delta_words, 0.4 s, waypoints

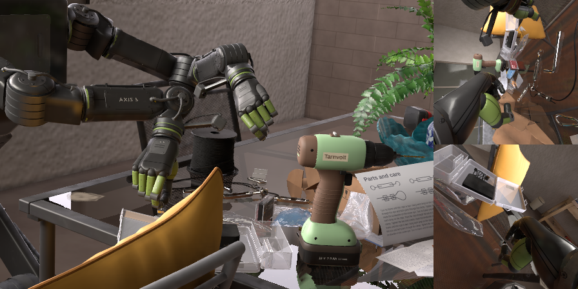R -81 474 1365, 0 100 -5, -26 -5 -96, 4, tips 18 33 106, 18 61 108, 7 43 74, -10 40 66, -22 39 60. L 134 363 1545, 59 80 -14, 16 6 99, 13, tips 17 -27 106, 17 -67 107, 7 -43 74, -10 -40 66, -21 -40 59. Camera 481, 2 24 97, 100 -7 0

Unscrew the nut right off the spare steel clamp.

R left 1 down 3 tipaway 0 close 1t500499500i500500500m500500500r500500500l501500499 L left 1 up 1 near 1 open 1t500501500i500499500m500500499r500499499l500500499
